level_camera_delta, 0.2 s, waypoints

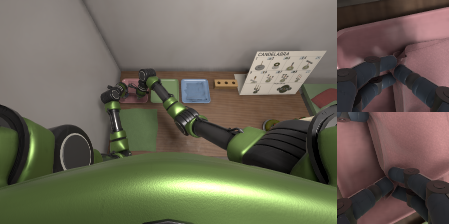R -204 782 444, -30 90 32, 29 -24 93, 0, tips 0 -7 144, 12 3 147, -12 4 144. L -302 780 446, -6 95 30, 29 -27 92, 0, tips 0 9 145, 12 -4 145, -12 -2 147. Base. Head 0 69. Camera 820, 0 93 36, 100 0 0

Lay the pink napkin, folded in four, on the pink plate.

R501500498500500500501t500530480i500474484m500480489 L500500499500500500500t500468479i500523486m500526484 B500500500
